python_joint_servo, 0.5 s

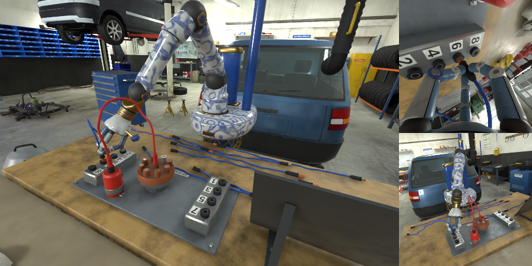R joints 0 41 -24 111 -5 -2 27, 581 -233 102, 45 -38 -81, 68 -45 58, 9, tips 0 -8 143, 13 7 145, -13 7 146. Torso joints 585. Base. Camera 965 318 432, -84 -37 -39, -42 91 3
arm.servo_j([-0.003, 0.715, -0.413, 1.939, -0.090, -0.040, 0.465])
arm.gripper.move(0.009)
arm.move_thumb(0.000, -0.008, 0.143)
arm.move_index(0.013, 0.007, 0.145)
arm.move_middle(-0.013, 0.007, 0.146)
torso.move(0.585)
base.move(0.000, 0.000, 0.000)

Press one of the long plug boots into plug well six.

arm.servo_j([0.006, 0.706, -0.405, 1.940, -0.094, -0.032, 0.461])
arm.gripper.move(0.000)
arm.move_thumb(0.000, -0.006, 0.142)
arm.move_index(-0.007, 0.000, 0.134)
arm.move_middle(0.009, 0.001, 0.133)
